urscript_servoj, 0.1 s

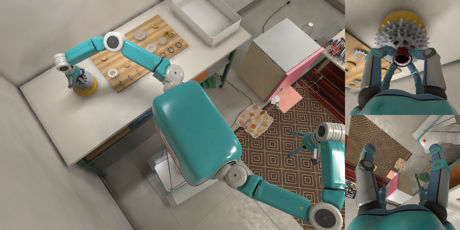R joints 113 84 -81 114 -60 98 145, 375 -305 283, 0 0 -100, 0 100 0, 126, tips 0 -73 123, 72 0 123, 0 72 123, -72 0 123. L joints 84 135 123 61 66 77 27, -368 639 110, 9 16 -98, -94 -30 -13, 38, tips 0 25 123, 26 0 122, 0 -26 123, -26 0 123. Torso joints 386. Base. Camera -237 -268 1332, 17 33 -93, 87 -49 -1
servoj([1.9686, 1.4744, -1.4126, 1.9864, -1.0452, 1.7077, 2.5239]) # right
rq_move(0) # right
set_thumb([0.000, -0.073, 0.123]) # right
set_index([0.072, 0.000, 0.123]) # right
set_middle([0.000, 0.072, 0.123]) # right
set_ring([-0.072, 0.000, 0.123]) # right
servoj([1.4600, 2.3648, 2.1419, 1.0634, 1.1486, 1.3376, 0.4646]) # left
rq_move(179) # left
set_thumb([0.000, 0.025, 0.123]) # left
set_index([0.026, 0.000, 0.122]) # left
set_middle([0.000, -0.026, 0.123]) # left
set_ring([-0.026, 0.000, 0.123]) # left
set_torso([0.386])
set_base([0.000, 0.000, 0.0000])

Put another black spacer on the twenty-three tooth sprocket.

servoj([1.9669, 1.4755, -1.4132, 1.9881, -1.0463, 1.7058, 2.5233]) # right
servoj([1.5008, 2.3526, 2.0852, 1.0684, 1.1830, 1.3403, 0.4534]) # left
rq_move(209) # left
set_thumb([0.000, 0.022, 0.122]) # left
set_index([0.023, 0.000, 0.121]) # left
set_middle([0.001, -0.022, 0.122]) # left
set_ring([-0.024, 0.000, 0.123]) # left
set_base([0.000, 0.000, -0.0001])
